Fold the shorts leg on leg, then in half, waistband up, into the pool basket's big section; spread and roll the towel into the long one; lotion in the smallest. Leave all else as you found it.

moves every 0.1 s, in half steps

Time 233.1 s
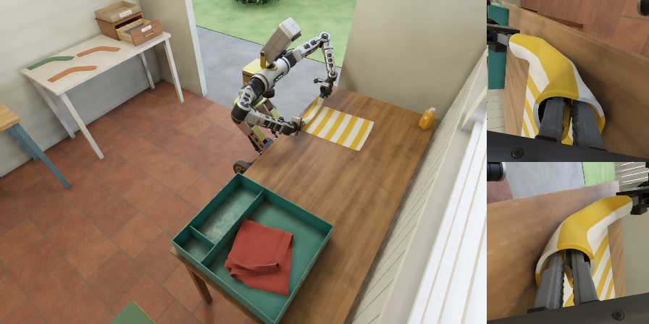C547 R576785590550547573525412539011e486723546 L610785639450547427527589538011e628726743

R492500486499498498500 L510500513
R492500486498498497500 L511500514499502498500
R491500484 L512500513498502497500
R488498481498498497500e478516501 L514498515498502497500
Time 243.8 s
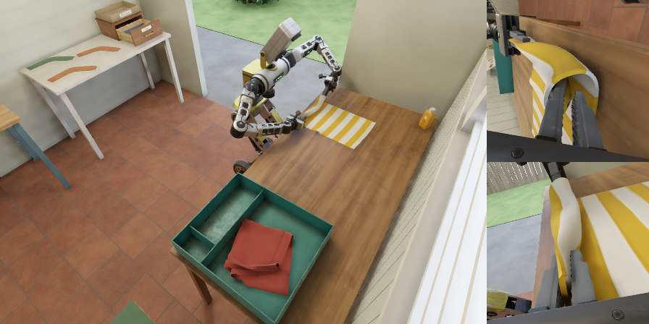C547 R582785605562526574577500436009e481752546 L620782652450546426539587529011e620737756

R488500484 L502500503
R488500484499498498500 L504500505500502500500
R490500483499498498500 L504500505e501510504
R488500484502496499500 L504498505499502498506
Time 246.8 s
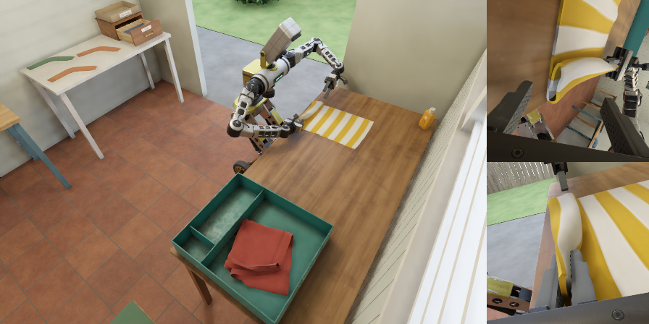C547 R578785599558525577580500440009e477752547 L623779655448547429465412467077e619741758

L500500500444550422500
L500500500445550424507
L500500500446550423500e500496500
L501500502446550423507
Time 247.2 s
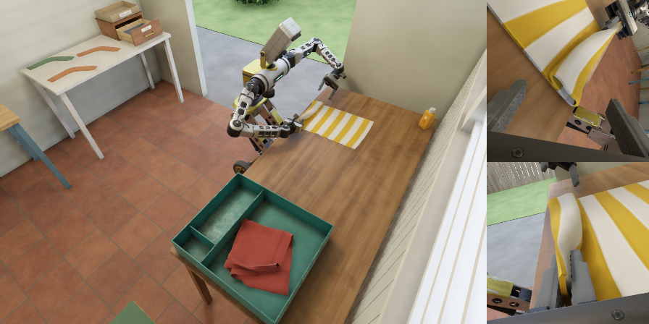C547 R578785599558525577580500440009e477751547 L623779655449547429419445521090e618741758

L500500500445550424500
L500500500448548429500
L500500500468530454500
L500500500488512484500
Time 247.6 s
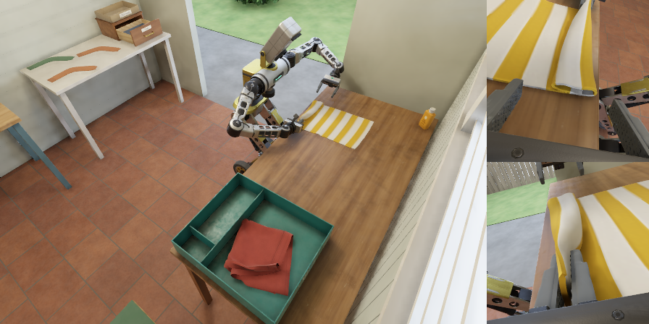C547 R578785599558525577580500440009e477751547 L623779655449548429418499558097e618741758

hold
hold
L490508493497500502500
L479516489494500505500
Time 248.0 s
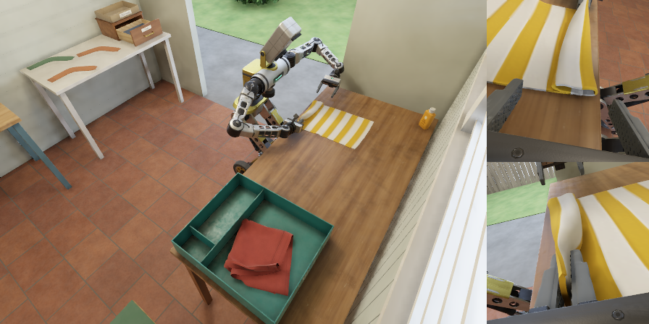C547 R578785599558525577580500440009e477751547 L622779655448546428419500559097e619741758

L474520485493500508500
L474518485492500506500
L474518485492502506500
L474518485494502505500
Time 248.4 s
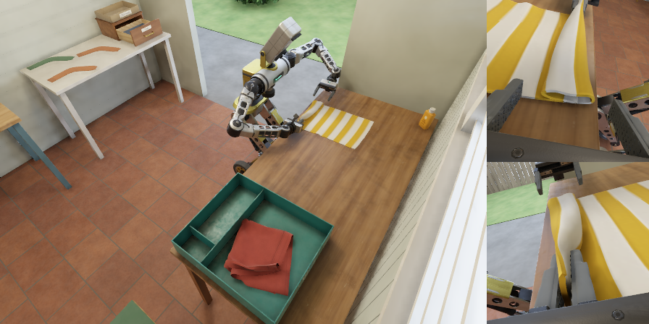C547 R578785599558525577580500440009e477751547 L617783652446541426419500559097e620742757

L478514481495500504500
L481510479
L482508476
L482508476
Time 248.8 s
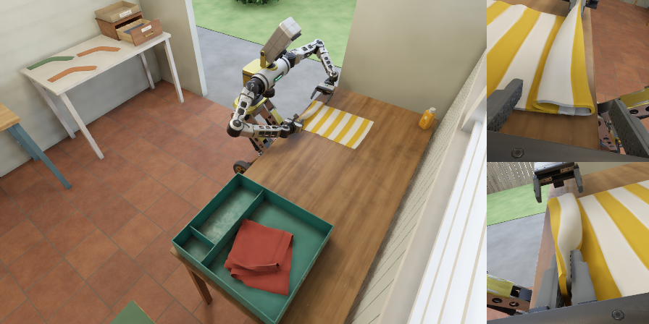C547 R578785599558525577580500440009e477751547 L612786647445537425419500559097e622743754

L482508476498500501500
L483508478
L483508478
L486508478500500500488
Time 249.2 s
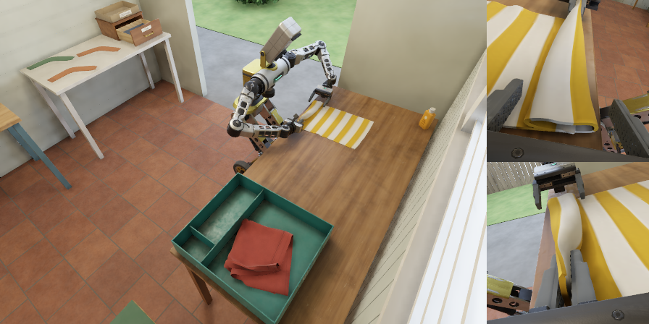C547 R578785599558525577580500440009e477751547 L608788642445536425419500559097e625744750

L491506484
L498502494500500500486
L502500499
L504498499500500500489
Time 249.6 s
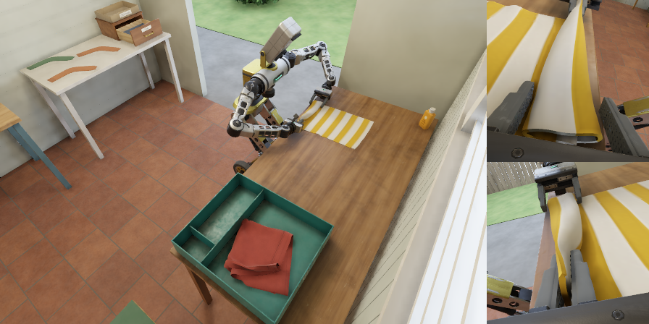C547 R578785599558525577580500440009e477751547 L607789640445536425420500559074e626745748

hold
L502500499500500500490
L502500499
L503500498500500500490
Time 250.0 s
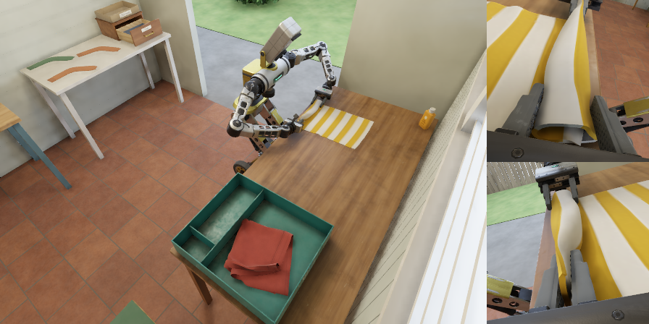C547 R578785599558525577580500440009e477751547 L607788640444536425420500559053e627745748

L502496499497500502500
L502492499495500504490
L501492502495500504500
L500492500495500504490
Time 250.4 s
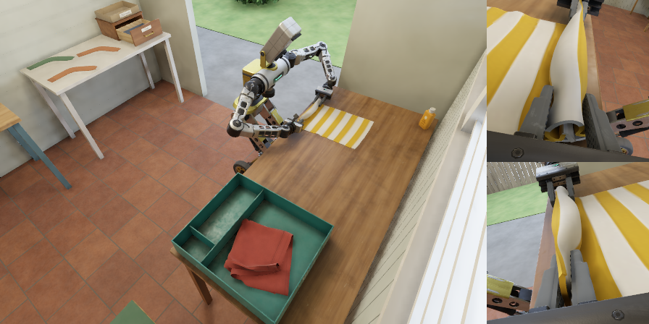C547 R578785599558525577580500440009e477751547 L608787639444534424420500560033e627745748

L502492499495500504490
L502492499495500504490
L500492500495500504500
L500494500497500502493
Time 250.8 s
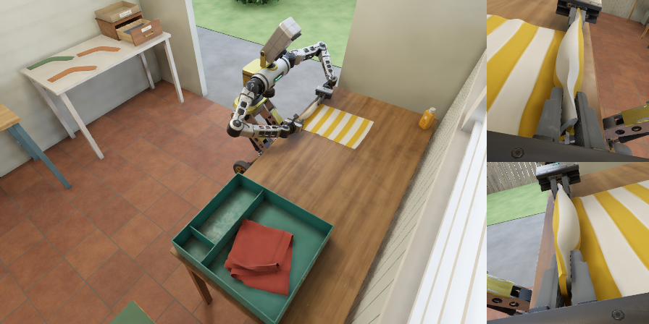C547 R578785599558525577580500440009e477751547 L608786639443529423420499560014e626745748

L500496500497500502493
L500496500497500502500
L500498500497500502500
hold
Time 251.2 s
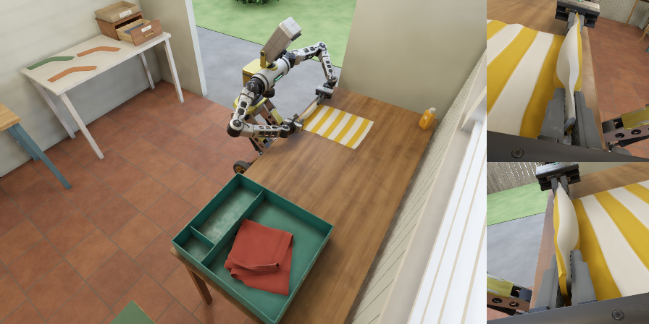C547 R578785599558525577580500440009e477751547 L608785639442526423420500560009e626746749

hold
hold
R505482496512500506500 L505482496502498513500
R510464493521502511500 L510464493504494525500
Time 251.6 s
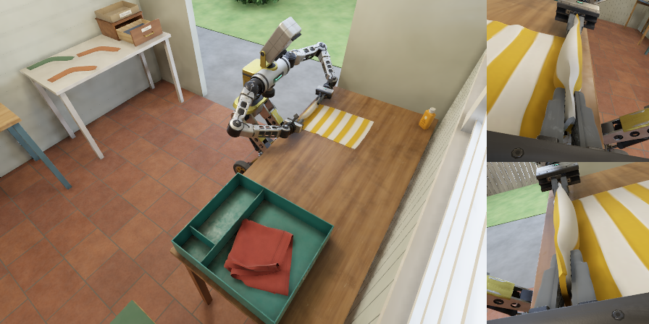C547 R578784599558525577580501440009e477751547 L608784639442525422420499559009e626746748

R513456490525504513500 L512456493505494529500
R513458490526504515500 L511456494506494528500
R511466492526502518500 L510464493509494528500e503490498
R510474493524502519500 L508474494510496530500e505490494
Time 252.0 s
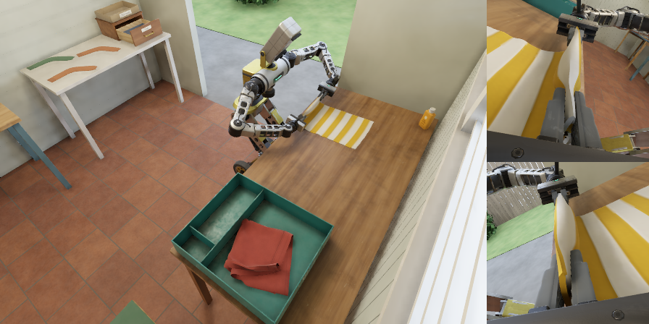C547 R581775597558515580577524440009e479751546 L610775638441516421420477555009e626744748

R510478493524504522500 L510480493513496530500
R508480494524502522500 L511480494515496529500
R508480494523502520500 L509480496513496528500
R508480494523504520500 L508480494512496529500
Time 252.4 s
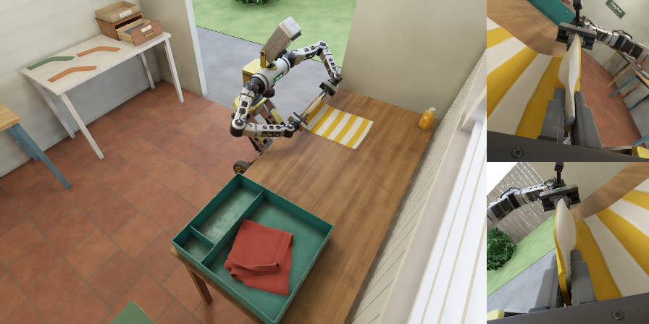C547 R582771596557511581571543444009e481750545 L612771636441511420425457550008e627743747

R507478492523504520500 L508478494512498529500
R508478491524502522500 L509478496512498529500
R510480493524502522500 L509478496512496529500
R508482494523504520500 L511480494515496529500
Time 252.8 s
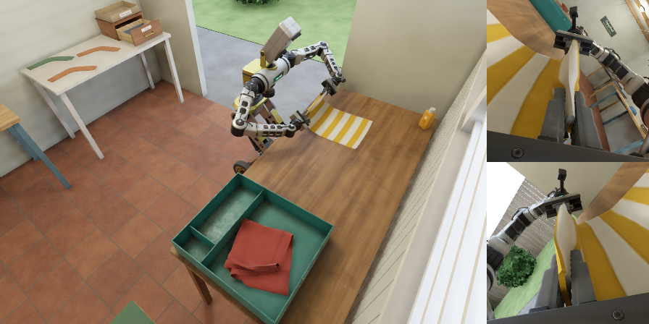C547 R584766594558506582562562452008e482749545 L614766635440506420435438544008e628743746

R505486494523502523500 L508486494516498528500
R505490494521502524500 L506492495516498528500
R506494495521502524500 L508494497516498528500
R505494494521500524500 L506494498518500527500
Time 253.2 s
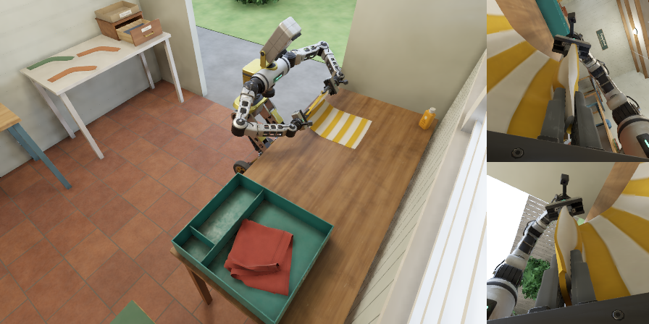C547 R586763593558502581547581464008e483749545 L616763634441503419451419533008e629743745

R505494494522500526500 L506494498518500527500
R504494495521500527500e508488497 L506494498519498528500e501490494
R504494495519500526500 L506494498519498528500
R505492494521502524500 L506494495516500528500
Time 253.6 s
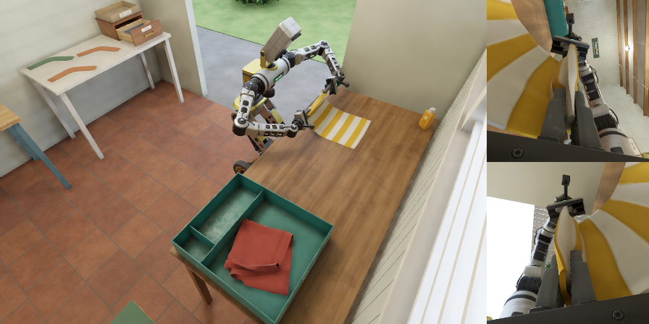C547 R587762592558501582530593477008e485747544 L617762633441502419469407521008e629741744

R505494494522502526500 L508494497516500528500
R505496494521502527500 L508494497519498528500
R505496496521500527500 L506496498520498530500
R504498495522500529500 L506500498520500530500
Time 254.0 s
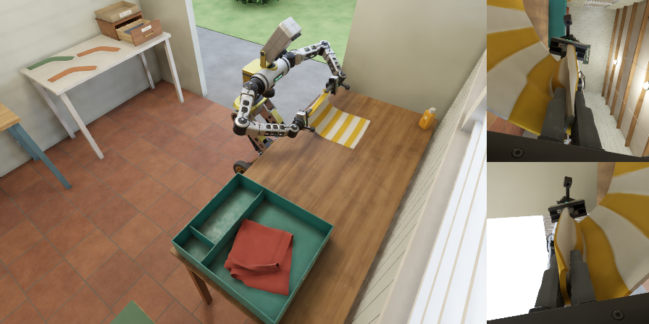C547 R588761591558500581511599492008e486746544 L618761632441500419490401508008e630740743

R504500495523500530500 L505500496523500530500
R504500495524500532500 L505500496524500532500
R504500495523500533500 L506500498524500532500
R505500496521500531500 L506500498523500530500e501488494
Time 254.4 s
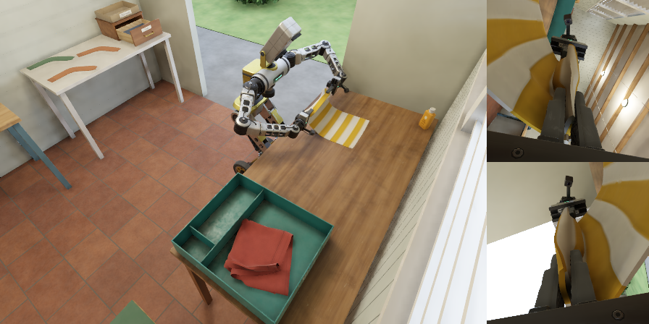C547 R589761590558500581487599510008e487745544 L619761631441500420513401490008e631740741

R503500498523500530500e506486498 L504500499523500530500
R502500496524500532500 L505500496521500531500
R504500495523500533500 L505500496521500531500
R504500495521500531500 L506500498524498532500
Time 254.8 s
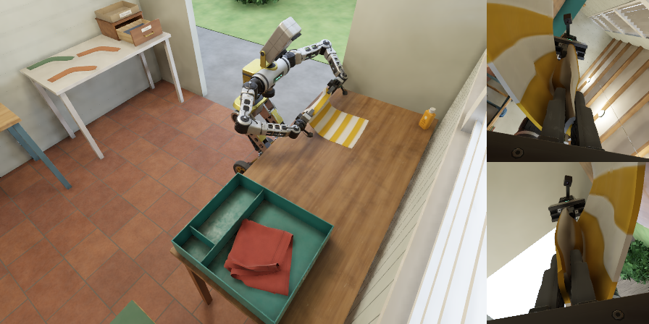C547 R590761590558500581465590526008e488743543 L620761631440500420535410474008e632738740

R505498496523500530500 L506500498524498532500
R505500496524502532500 L506500498523500530500
R504502495523502533500 L505500496523500530500
R504500495521500531500 L503500498523500530500
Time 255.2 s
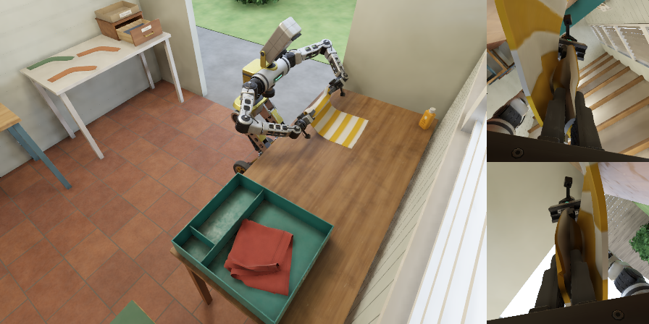C547 R591761589559500581446574540008e489742543 L621761630441500419555426460008e632736739

R505500496523500530500 L506500498521500531500
R505500496523500530500 L506500498521500531500
R504500495521500531500 L505500496523500530500e502488493
R504500495523500533500 L505500496524500532500
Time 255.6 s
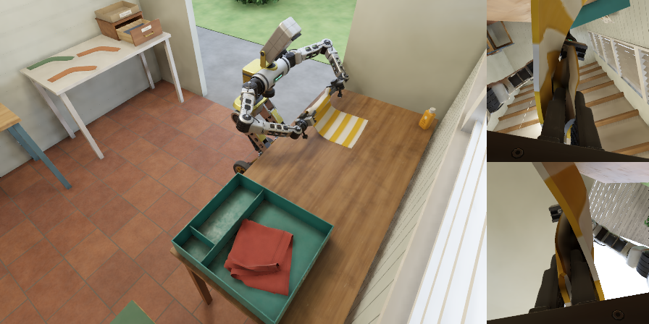C547 R592761588559500581431552551008e491740543 L622761629441500419569448449008e633735737

R504500495524500532500 L505500496524500532500
R505500496523500530500 L504500499523500530500e500500500
R503500498521500531500e507486500 L504500499521500531500e500506503
R503498498523500533500 L506500498521500531500
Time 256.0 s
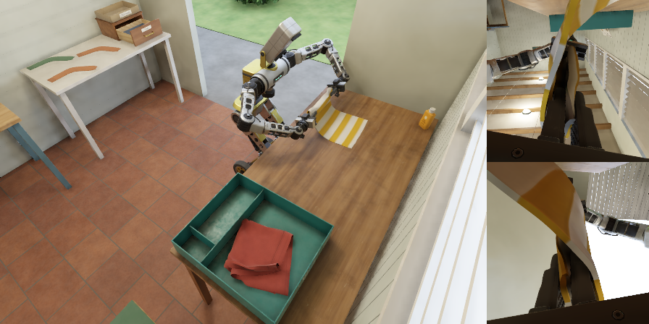C547 R593761587559500581422525557008e492738543 L623761629441500419578476443008e633735736

R504500495524500532500 L505500496523500530500
R504502495523500530500 L505500496523500530500
R505500496522500529500 L506500498523500530500e500502500
R505500496520500530500 L506502498522500529500
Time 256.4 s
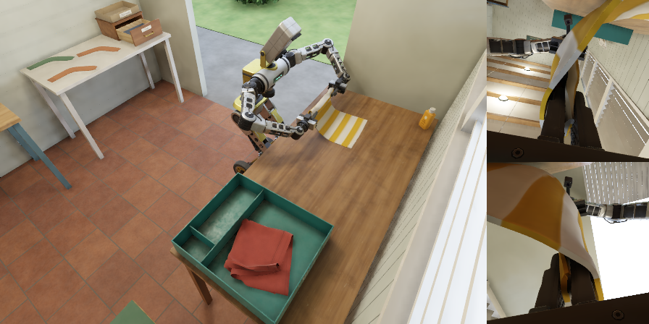C547 R594761587559500581419497559008e494737543 L624761628441500419581504441008e634734735

R504502495520500530500e506486501 L505502496522500529500
R504500495522500529500 L505500496519500528500
R505502496521500527500 L506502498519500528500e502506499
R505502496519500528500 L506502498521500527500
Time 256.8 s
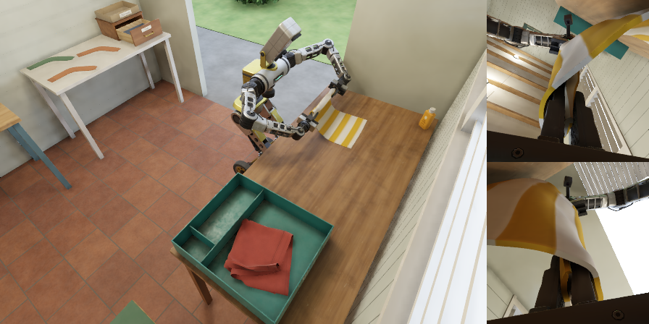C547 R595761586559500581423471557008e496735543 L625761627441499419577530443008e634735734

R504502495520500530500 L506502498521500527500
R504502495522500529500 L505500496522500529500
R503502498521500527500 L505500496522500529500
R503500498521500527500 L503502498521500527500e500502500
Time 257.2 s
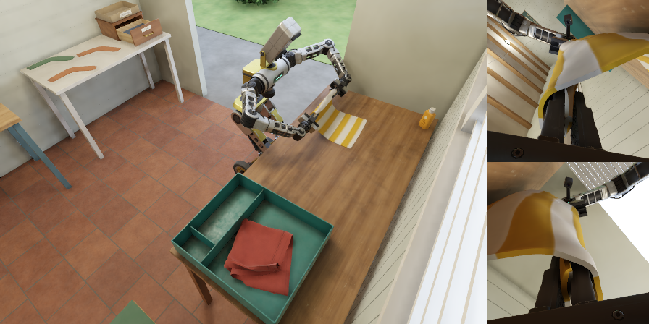C547 R596762585559500581432447550008e497733543 L626761626441500419568554450008e635734733

R504500495522500529500 L504502499519500528500
R504502495519500528500e504506499 L506502498518500527500
R503500498510500517500 L503500498512500516500
hold
